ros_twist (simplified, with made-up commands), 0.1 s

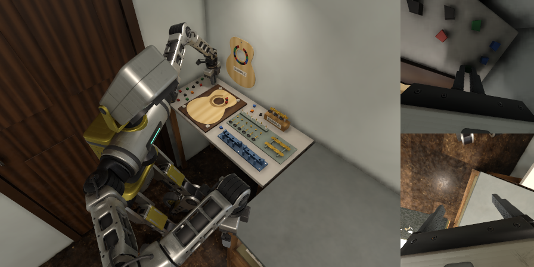R 428 -183 221, 0 0 -100, 0 100 0, 110. L 104 715 6, 3 9 -100, 30 95 10, 13. Base. Camera 476 -446 950, -26 60 -76, 95 31 -8

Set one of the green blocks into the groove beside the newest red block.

right_twist: {linear: {x: 0.000, y: 0.000, z: 0.000}, angular: {x: 0.00, y: 0.00, z: 0.00}}
right_gripper: {position: 0.110}
left_twist: {linear: {x: 0.002, y: 0.002, z: 0.062}, angular: {x: 0.00, y: 0.00, z: 0.00}}
left_gripper: {position: 0.000}
cmd_vel: {linear: {x: 0.000, y: 0.000}, angular: {z: 0.00}}
